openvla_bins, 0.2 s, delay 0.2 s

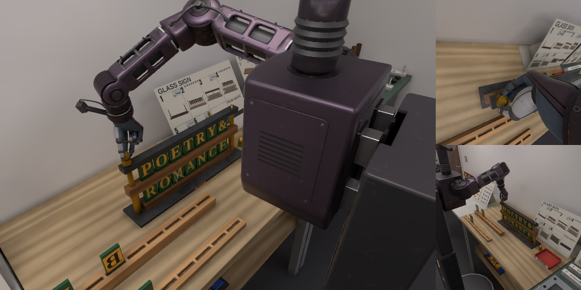R -251 23 814, -2 98 19, 8 -19 98, 19, tips 13 24 104, 20 54 106, 5 56 106, -8 34 51, -18 33 46. Base. Camera 729, -1 -82 -58

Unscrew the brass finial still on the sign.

127 128 127 126 61 82 12 128 128 128 128 128 128 128 128 128 128 129 127 128 129 127 128 128 128
